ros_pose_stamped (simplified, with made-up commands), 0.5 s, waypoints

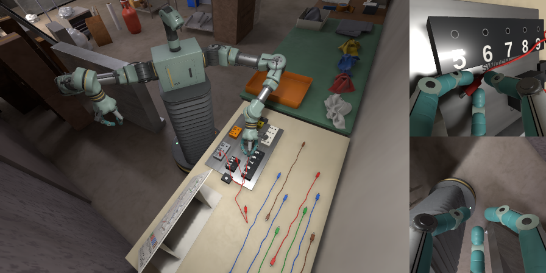R 364 -371 330, 0 0 -100, -65 -76 0, 23, tips 0 -20 147, 17 10 146, -17 9 146. L 571 238 29, 53 -24 -81, 74 -33 59, 17, tips 0 18 147, 15 -7 145, -14 -7 145. Base. Camera 1050 -57 947, -59 8 -80, 27 96 -10
right_pose: {position: {x: 0.3639, y: -0.3714, z: 0.3299}, orientation: {x: -0.939, y: 0.344, z: 0.001, w: 0.002}}
right_gripper: {position: 0.0226}
right_thumb: {thumb_x: 0.0000, thumb_y: -0.0197, thumb_z: 0.1468}
right_index: {index_x: 0.0166, index_y: 0.0095, index_z: 0.1464}
right_middle: {middle_x: -0.0165, middle_y: 0.0095, middle_z: 0.1464}
left_pose: {position: {x: 0.5711, y: 0.2377, z: 0.0286}, orientation: {x: 0.798, y: 0.518, z: 0.165, w: 0.260}}
left_gripper: {position: 0.0175}
left_thumb: {thumb_x: 0.0000, thumb_y: 0.0180, thumb_z: 0.1469}
left_index: {index_x: 0.0150, index_y: -0.0067, index_z: 0.1454}
left_middle: {middle_x: -0.0143, middle_y: -0.0067, middle_z: 0.1455}
base: {forward: 0.0000, left: 0.0000, turn_left: 0.000}

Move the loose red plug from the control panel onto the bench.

right_pose: {position: {x: 0.3651, y: -0.3711, z: 0.3295}, orientation: {x: -0.939, y: 0.344, z: 0.001, w: 0.002}}
right_gripper: {position: 0.0230}
right_thumb: {thumb_x: 0.0000, thumb_y: -0.0198, thumb_z: 0.1468}
right_index: {index_x: 0.0168, index_y: 0.0097, index_z: 0.1465}
right_middle: {middle_x: -0.0168, middle_y: 0.0097, middle_z: 0.1466}
left_pose: {position: {x: 0.5713, y: 0.2379, z: 0.0246}, orientation: {x: 0.798, y: 0.519, z: 0.164, w: 0.259}}
left_gripper: {position: 0.0000}
left_thumb: {thumb_x: 0.0000, thumb_y: 0.0150, thumb_z: 0.1469}
left_index: {index_x: 0.0000, index_y: -0.0012, index_z: 0.1384}
left_middle: {middle_x: 0.0019, middle_y: 0.0004, middle_z: 0.1366}
base: {forward: -0.0001, left: 0.0000, turn_left: 0.000}
